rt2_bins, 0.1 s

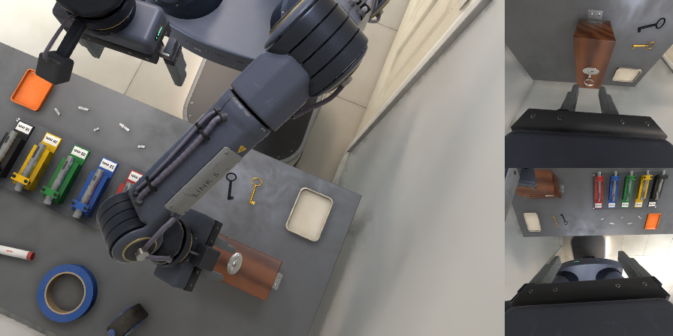R 375 -39 1201, 0 0 -100, 0 -100 0, 110. L 587 145 995, 3 49 -87, -100 8 1, 38. Camera 564 192 1716, -20 -7 -98, -34 94 0

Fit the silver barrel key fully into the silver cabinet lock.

0 128 128 128 128 128 128 0 128 128 132 128 128 128 168
